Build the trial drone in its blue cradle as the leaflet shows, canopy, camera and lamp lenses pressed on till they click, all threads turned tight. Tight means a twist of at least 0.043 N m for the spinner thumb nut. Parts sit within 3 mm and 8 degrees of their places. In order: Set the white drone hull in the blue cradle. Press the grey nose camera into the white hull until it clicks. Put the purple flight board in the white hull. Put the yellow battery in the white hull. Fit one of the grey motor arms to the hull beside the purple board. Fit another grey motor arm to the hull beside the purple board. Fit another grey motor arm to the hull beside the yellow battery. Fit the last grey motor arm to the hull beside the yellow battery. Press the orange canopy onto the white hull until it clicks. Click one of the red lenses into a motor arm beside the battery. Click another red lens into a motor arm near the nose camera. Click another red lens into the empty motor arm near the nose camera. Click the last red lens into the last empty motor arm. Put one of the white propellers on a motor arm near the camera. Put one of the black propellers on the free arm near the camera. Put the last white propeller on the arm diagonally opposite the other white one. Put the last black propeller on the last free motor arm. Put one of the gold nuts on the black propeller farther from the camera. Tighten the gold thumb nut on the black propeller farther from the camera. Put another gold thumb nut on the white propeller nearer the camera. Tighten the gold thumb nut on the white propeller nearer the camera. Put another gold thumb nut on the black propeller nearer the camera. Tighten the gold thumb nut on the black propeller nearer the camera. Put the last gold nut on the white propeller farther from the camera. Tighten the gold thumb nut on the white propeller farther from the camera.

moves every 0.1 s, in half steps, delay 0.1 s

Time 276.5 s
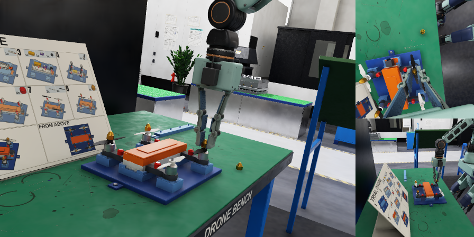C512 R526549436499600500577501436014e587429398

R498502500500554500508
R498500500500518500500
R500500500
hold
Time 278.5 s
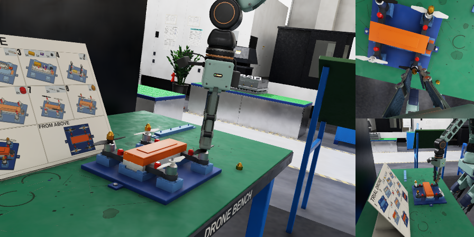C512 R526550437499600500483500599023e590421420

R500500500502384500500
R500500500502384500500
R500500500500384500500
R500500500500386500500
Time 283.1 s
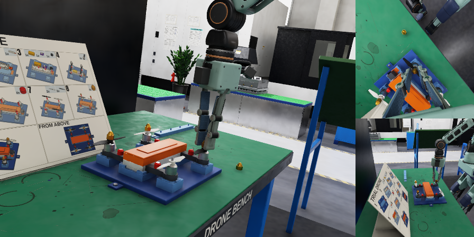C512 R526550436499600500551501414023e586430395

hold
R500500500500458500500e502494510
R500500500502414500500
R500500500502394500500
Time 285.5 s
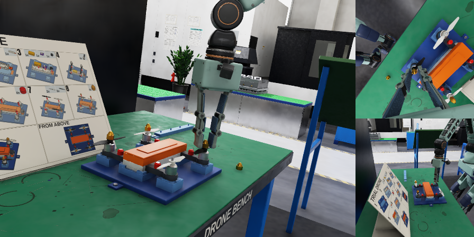C512 R526550437499600501418500443023e591421435

R500500500500404502488
R500500500500442500500
R500500500500482500500
hold
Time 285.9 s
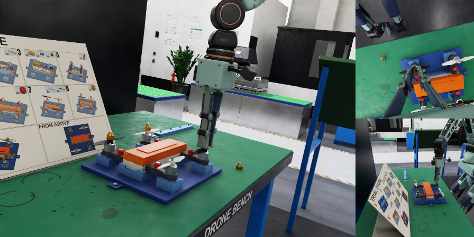C512 R526550437499600501452500412014e591421438

hold
hold
R500500500500542500500
R500502500498586500500e497498472
R500502500498606500500
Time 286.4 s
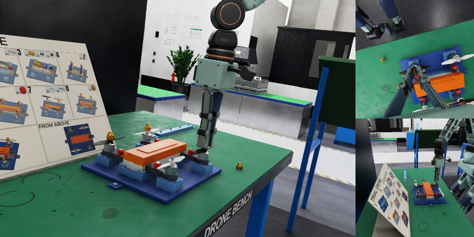C512 R526550437498600500433499425014e591420436

R500502500500612500500
R500502500500616498500
R500502500498618498500
R500502500498618500500
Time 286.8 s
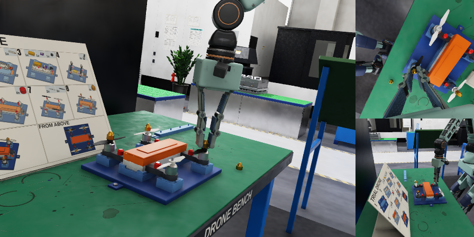C512 R526550437499600500400499502014e590420430

R500502500500618500500
R498502500500618500500
R498502500500618500500e494506465
R498502500500616500500
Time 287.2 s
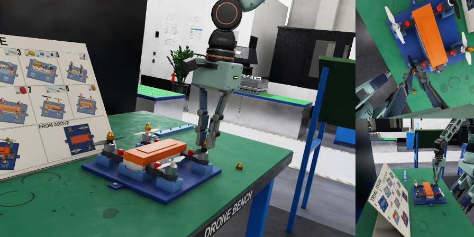C512 R526550436499600500439499579014e590421423

R498502500498616500500
R498502502498616500500
R498502502500618500500
R498502502500616500500e493510461
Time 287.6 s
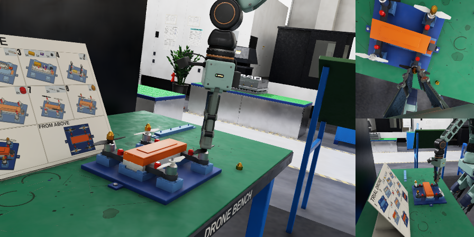C512 R526550436499600500524500597014e589422417

R498502500500616500500
R498502500500618500500
R498502502500618500500
R498502502500616500500
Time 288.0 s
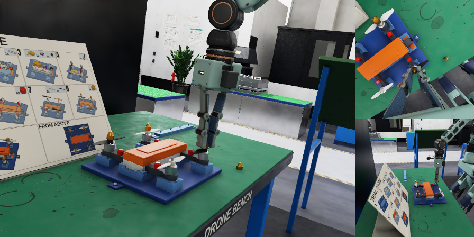C512 R526550436499600500591501542014e588424409

R498502500500616500500
R498502500500618502500e494520454
R498502500500614502500
R498502502500608500500
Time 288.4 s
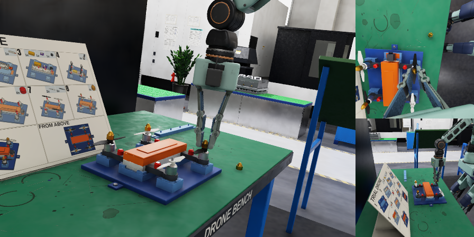C512 R526550436499600500590501456014e587428400

R498502502500596500510
R500502500500558500508
hold
hold
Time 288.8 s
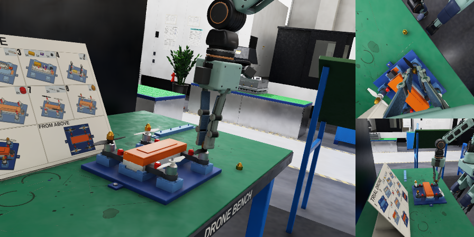C512 R526550436499600500551500414023e586430395

hold
R500500500
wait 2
R500500500500460500500
R500500500502418500500
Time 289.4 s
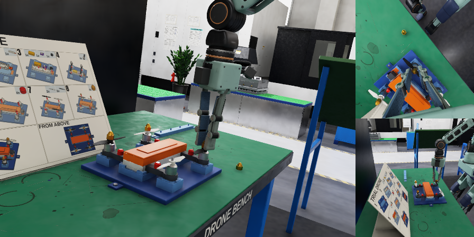C512 R526550436499600500556501417023e586430397

R500500502502398500500e505482532
R500500500500390500500
R500498500500390500500
R500498502500390500500
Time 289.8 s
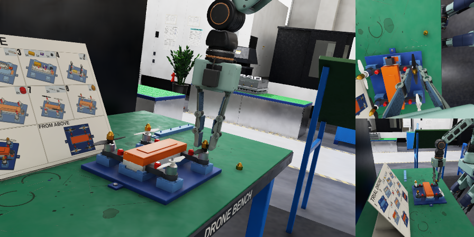C512 R526550436499600500598501481023e588426405

R500500500500388500500
R498500500500388500500e505490530
R500500500500388500500
R500500498500386500500
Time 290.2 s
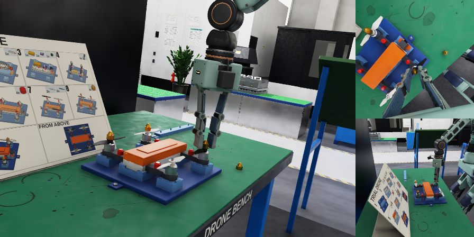C512 R526550437499600500578501562023e589423413

R500500500500390500500
R500500500502388500500
R502500500502388500500
R502500500500386500500
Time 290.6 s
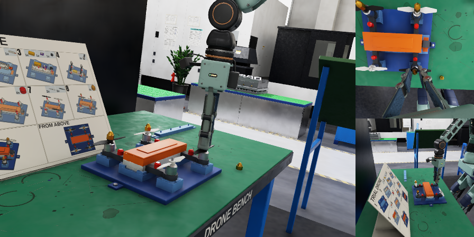C512 R526550436499600501504499600023e589422420

R500500500500388500500e502496524
R498498500500388500500
R500500500500388500500
R500500502500390500500
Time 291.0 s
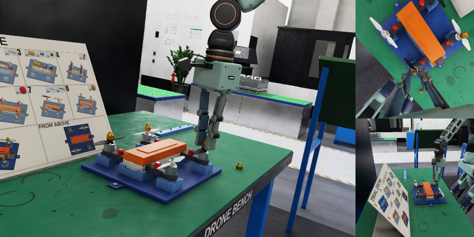C512 R526550436499600500426499567023e590421426

R500500500502396500500
R500500498500408502488
R500500500500446500500
R500500502500482500500
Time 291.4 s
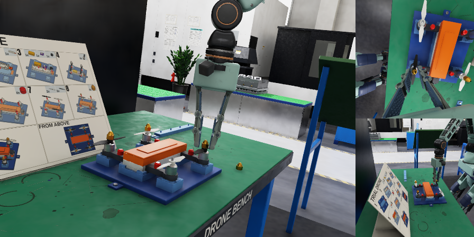C512 R526550437499600500400499501020e590420431

hold
hold
hold
R500500500500542500500
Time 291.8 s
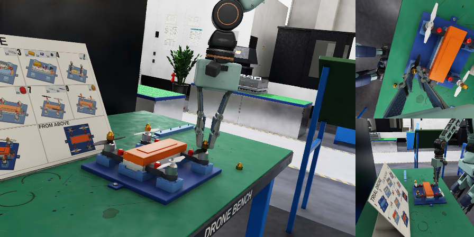C512 R526550437499600501400499498014e590420431

R500500500500584500500e497502472
R500502498500602500500
R500502498500610500500
R498502500498614500500
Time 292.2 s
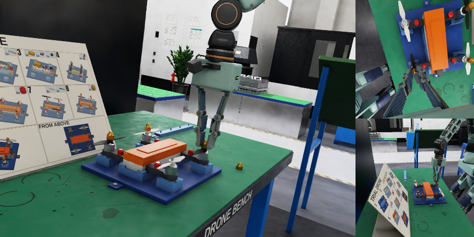C512 R526550436499600501425499566014e590421425

R498502500498612500500
R498502500500614500500
R498502500500616500500e494506465
R496502503500616500500
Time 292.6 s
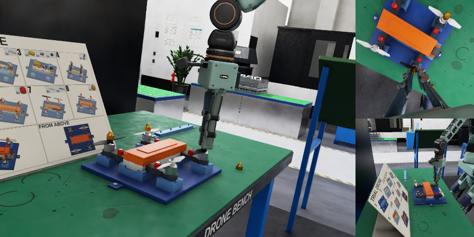C512 R526550436500600500502500600014e589422419

R496502503500614500500
R496502503500614502500
R496502503500614502500e498510464
R496502503500614500500
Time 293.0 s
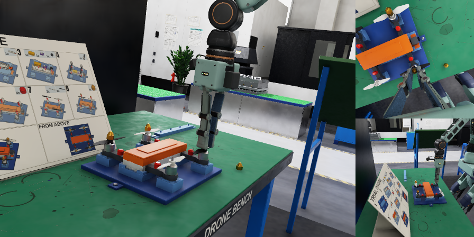C512 R526550436499600500578501562014e588423412

R496502503500614500500
R499502504500614502500
R499502504500614502500e495516456
R498502502500612500500
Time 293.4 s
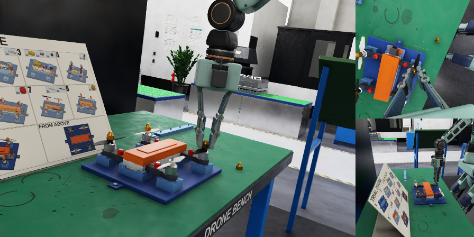C512 R526550436499600499598501480014e588426404

R498502500500610500500
R498502500500596500500
R500502502500576500500
R500502502500554500500
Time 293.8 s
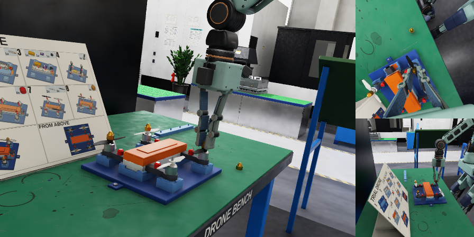C512 R526550436499600499559500420014e586430396

R500502502502532500500
R500502502502514500500
hold
R500502502500502500500
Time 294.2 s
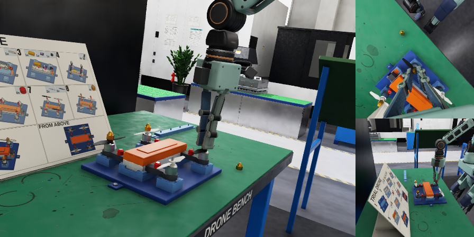C512 R526550436498600500547501412014e586431394

hold
hold
hold
R500500500500500500510
R500500500500500500507
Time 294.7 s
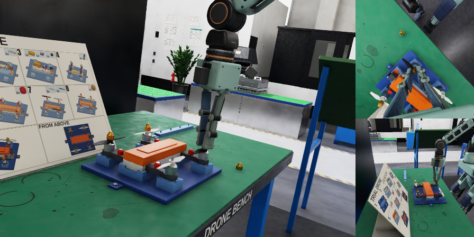C512 R526550436498600500546501411015e586431395

hold
R500500500
R500496500
R500476500
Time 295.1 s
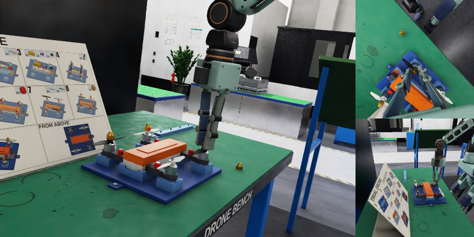C512 R526550437498600500546501411022e586431395

R502456500500498500500
R507452503500492500500
R510458509502486500506
R518478513502472498500
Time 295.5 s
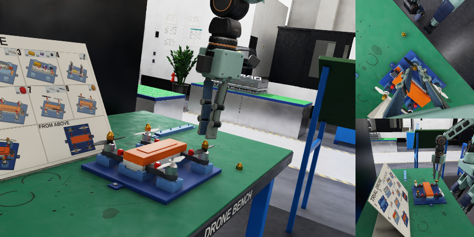C512 R526541437498600500550501413022e592426396

R530498519500460498500e516482522
R539516526500446500500e513482530
R546526531500436500500
R550530532500432498500
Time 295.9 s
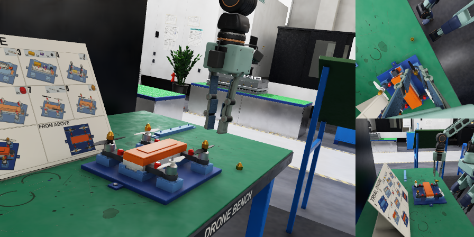C512 R534542442499600500576501435028e595422403

R550532534500432498500
R548532534500432500500
R546530533500434500500
R543526527502440500500
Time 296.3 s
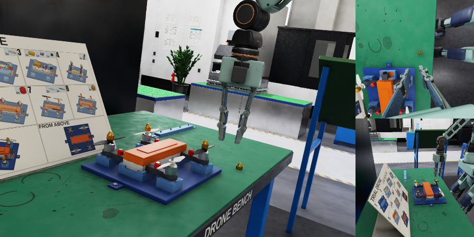C512 R545549449499600499598501482028e597418413

R537526524502450500500
R528528520500460498500
R518530513500472498500
R511528506500486500500
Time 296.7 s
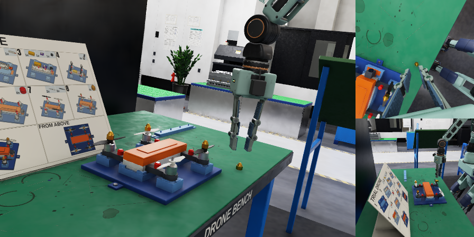C512 R552555454500600500598500518028e595418419

R504522501500496500500
R502512502
hold
hold
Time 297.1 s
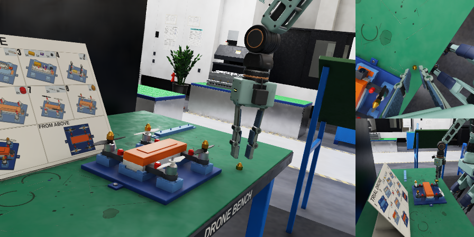C512 R553559455500600500598500522028e593419420

hold
hold
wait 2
R498512500500494500500
R500524500502490500500
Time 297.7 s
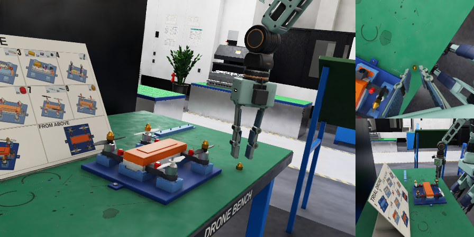C512 R553560455500600500597500523028e592420420

R500530500502492500500
R500530498500496502500
R500524500
R500516500
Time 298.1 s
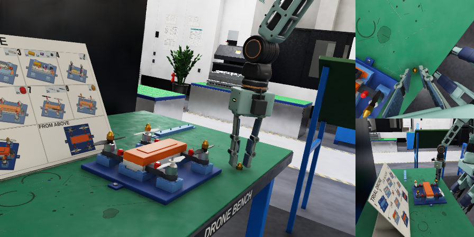C512 R553566455500600500596500527028e587423421

R500508500
hold
hold
R500500500500500500483
hold
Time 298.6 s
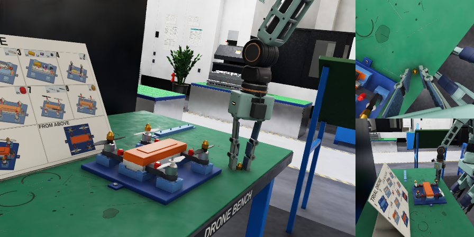C512 R553567454500600500596500527028e587423422

hold
hold
hold
hold
R500474500e518490485
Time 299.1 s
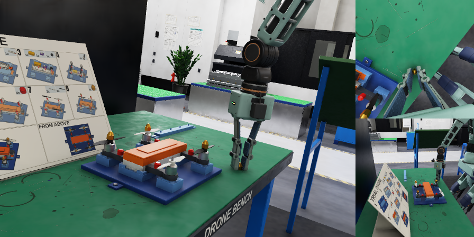C512 R553567454500600500596500527014e587423422

R500446500500498500500
R499422496500494500500
R495412495500490498500
R490424491500484498500
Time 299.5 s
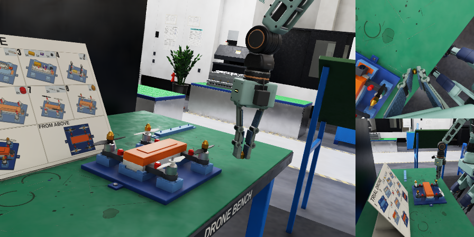C512 R552554454499600500595501530014e600416419

R488446488502476498500
R483468483502464498500
R476486478500452500500
R471496470500442500500
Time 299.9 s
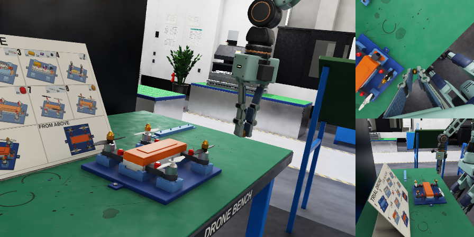C512 R549543451500600501586500551014e605414419

R468496467500434500500
R467498463498430500500
R465498463498428500500
R466498465500428500500
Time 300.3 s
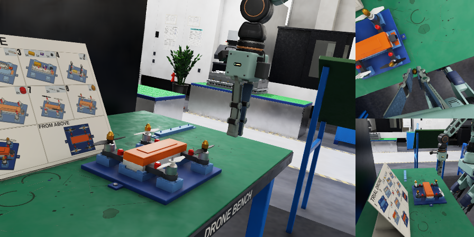C512 R542543443500600500550500587014e603415419

R465498463500428500500
R465498463500428500500e482508491
R465498463498428500500
R467498463498430500500
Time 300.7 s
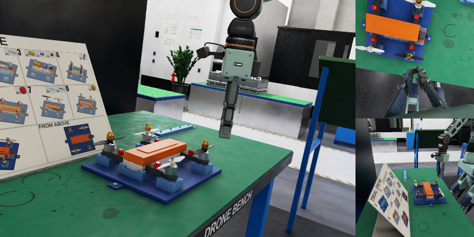C512 R534542436500600501496499600014e599416418

R468498467500430500500
R466498465500430500500
R465498463500428500500
R466498465498428500500
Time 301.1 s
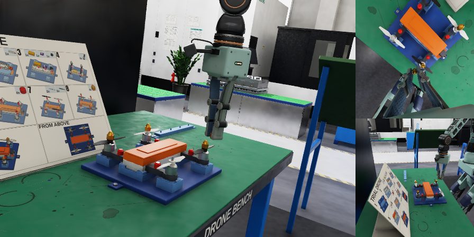C512 R527542428501600501445500583014e595419418

R466498465498428502500
R466498465500428502500
R467498463500430500500e479514493
R465498463500428500500
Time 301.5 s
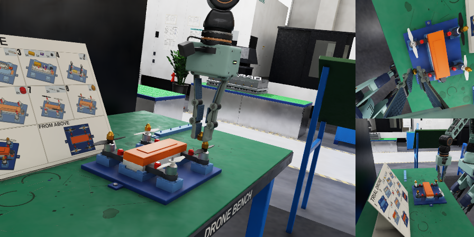C512 R519541420500600501409499542014e590421418

R465498463498428500500
R468496465498430500500
R468498469500434500500
R473500470500440502500
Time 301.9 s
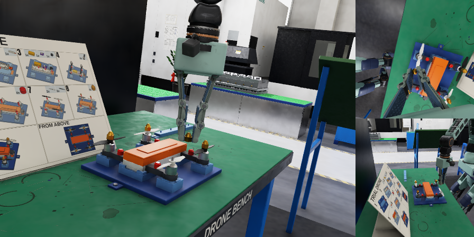C512 R512541412500600501401500489014e585425419

R478504475498452502500
R483512485498466500500
R488520490500478500500
R495524493500488500500
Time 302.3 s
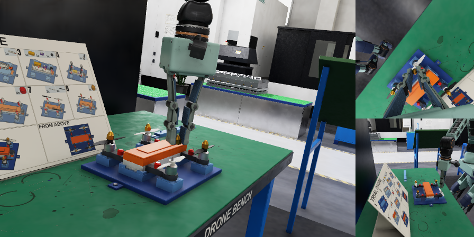C512 R507543407500600500410500457014e581428419

R500522498
hold
R500504500
R500500500
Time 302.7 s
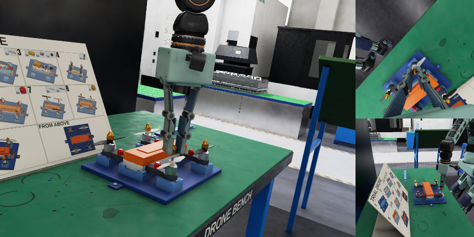C512 R507546407500600500411500454014e579429419

hold
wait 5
R500502500
R500508500
R502512500
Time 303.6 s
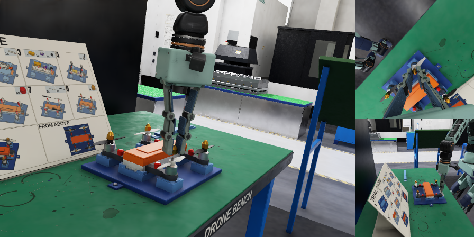C512 R507547407500600501411500454014e579429419

R502512500
R500510500
R500510500
R500510500
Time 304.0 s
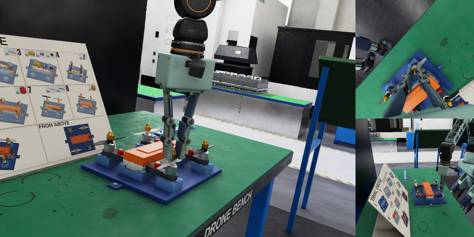C512 R507549407500600501411500454014e578430419

R500500500
hold
hold
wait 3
R500500500500538500500
